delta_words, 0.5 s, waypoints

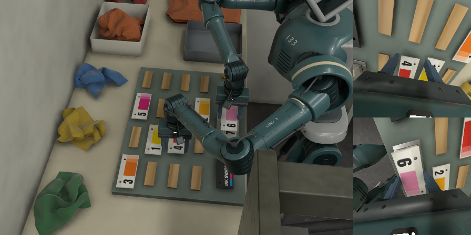R 211 1236 1192, 0 100 1, -100 0 10, 57. L 15 1268 1064, 0 100 -1, -100 0 7, 66. Base. Camera 1334, 1 72 69, 100 -2 0

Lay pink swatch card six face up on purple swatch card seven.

R right 1 down 12 close 5 L right 0 B500500500
